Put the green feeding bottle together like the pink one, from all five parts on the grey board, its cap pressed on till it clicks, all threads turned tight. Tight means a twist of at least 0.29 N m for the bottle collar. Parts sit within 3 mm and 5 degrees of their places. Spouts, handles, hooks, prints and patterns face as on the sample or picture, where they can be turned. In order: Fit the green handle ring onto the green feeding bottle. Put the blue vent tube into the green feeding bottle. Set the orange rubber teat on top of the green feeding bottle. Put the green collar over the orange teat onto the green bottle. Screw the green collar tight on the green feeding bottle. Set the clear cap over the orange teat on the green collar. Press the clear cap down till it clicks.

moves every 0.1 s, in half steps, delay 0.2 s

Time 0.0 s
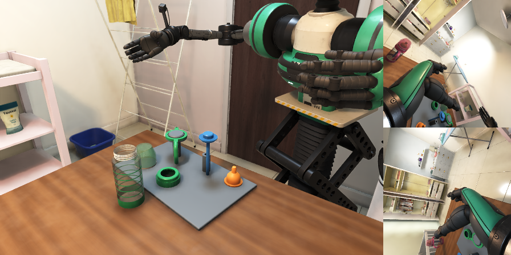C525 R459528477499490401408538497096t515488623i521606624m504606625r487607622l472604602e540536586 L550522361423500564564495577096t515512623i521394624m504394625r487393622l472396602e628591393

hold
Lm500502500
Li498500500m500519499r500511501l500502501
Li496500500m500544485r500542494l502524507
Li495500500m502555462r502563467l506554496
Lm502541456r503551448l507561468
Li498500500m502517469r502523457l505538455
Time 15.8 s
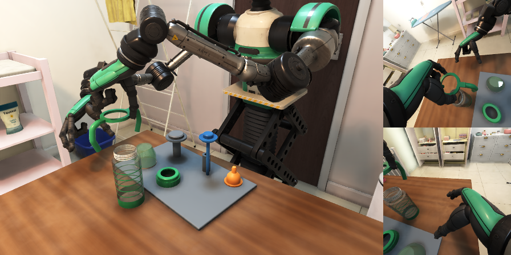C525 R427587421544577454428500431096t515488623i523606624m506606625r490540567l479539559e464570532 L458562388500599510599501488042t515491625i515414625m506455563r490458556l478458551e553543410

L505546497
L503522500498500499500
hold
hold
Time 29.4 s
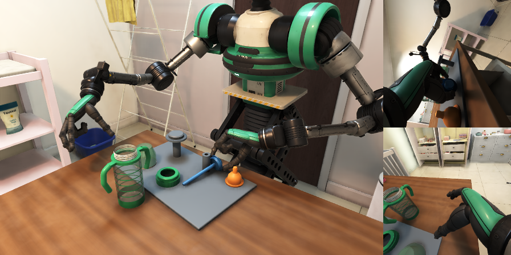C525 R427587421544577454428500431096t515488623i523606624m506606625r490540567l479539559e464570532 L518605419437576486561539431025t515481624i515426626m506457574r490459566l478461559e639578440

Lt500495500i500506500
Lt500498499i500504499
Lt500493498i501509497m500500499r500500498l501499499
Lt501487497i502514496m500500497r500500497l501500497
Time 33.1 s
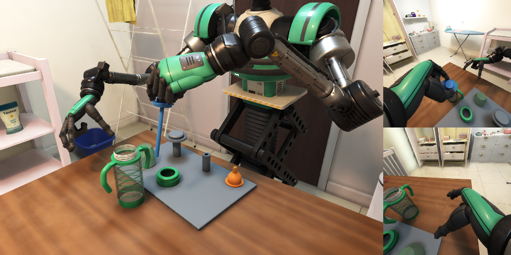C525 R427587421544577454428500431096t515488623i523606624m506606625r490540567l479539559e464570532 L480542386461580546588517544018t515477625i515432625m507455563r490458556l478458551e585552399

L430478498525482491500
L436490503517488495500
L451506504507492498500
L469524504503496500500
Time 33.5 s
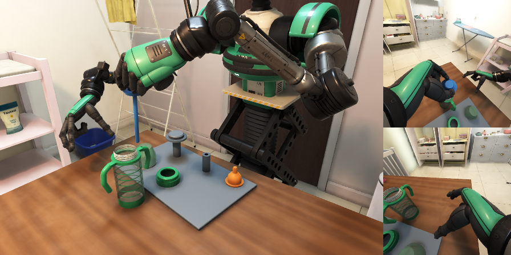C525 R427587421544577454428500431096t515488623i523606624m506606625r490540567l479539559e464570532 L464536385460572557582500558018t515477625i515432625m507455563r490458556l478458551e571546401

L484526500
L496516499
hold
hold
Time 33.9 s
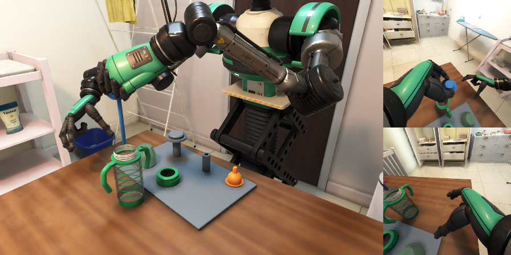C525 R427587421544577454428500431096t515488623i523606624m506606625r490540567l479539559e464570532 L460540385459571557581499559018t515477625i515432625m507455563r490458556l478458551e568547402

L502518501
L503542500498500499500
L503570500
L501582498498500499500
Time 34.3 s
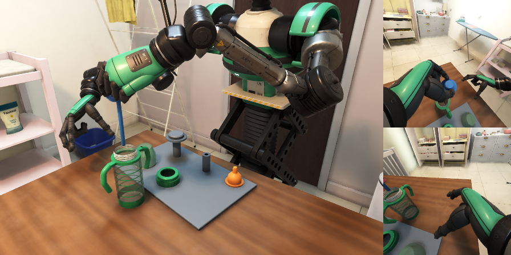C525 R427587421544577454428500431096t515488623i523606624m506606625r490540567l479539559e464570532 L460544386459572557581499559018t515477625i515432625m507455563r490458556l478458551e569549403

L500592500
L502590501
L502580501
L502562501
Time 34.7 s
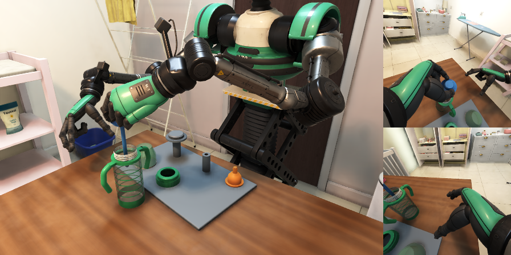C525 R427587421544577454428500431096t515488623i523606624m506606625r490540567l479539559e464570532 L460559385460572556581499559018t515477625i515432625m507455563r490458556l478458551e572557405

L500540500
L500524500
L500512500
L502508501
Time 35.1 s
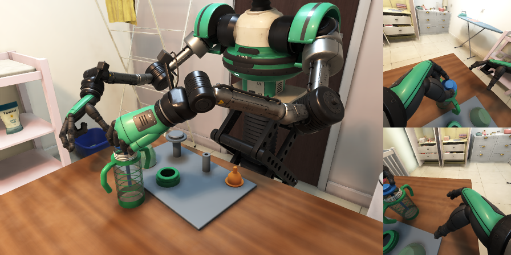C525 R427587421544577454428500431096t515488623i523606624m506606625r490540567l479539559e464570532 L460571385460572556581499559018t515477625i515432625m507455563r490458556l478458551e574561407

hold
L500500500
hold
hold
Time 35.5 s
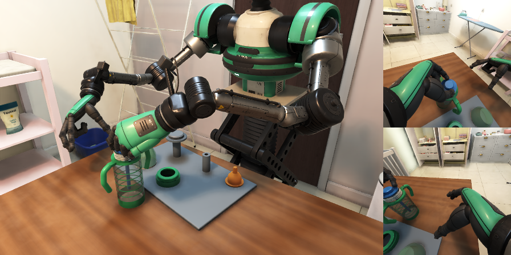C525 R427587421544577454428500431096t515488623i523606624m506606625r490540567l479539559e464570532 L460572385460572556581499559018t515477625i515432625m507455563r490458556l478458551e574561407

hold
L502500501500498500500t501487497i502513497m500500501l500500501
Lt501494499i501505499m500501505r500502502e507496495
Lt500502500i500496500m500500506r500501505l501502505
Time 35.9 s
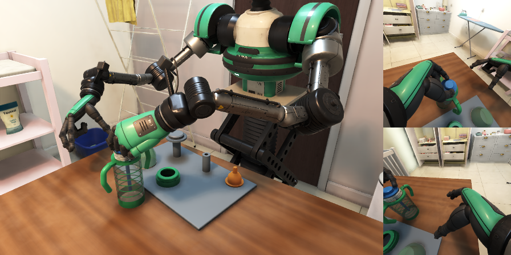C525 R427587421544577454428500431096t515488623i523606624m506606625r490540567l479539559e464570532 L460572385460572556581499559018t515477625i515432625m507455563r490458556l478458551e574561407

L500494500500498500500t500505500i500493500m500502508r500501509l501503508
L502482501t500506500i500492500m500500507
L506468502498500499500t500504500i500496500
L524466501498504499500
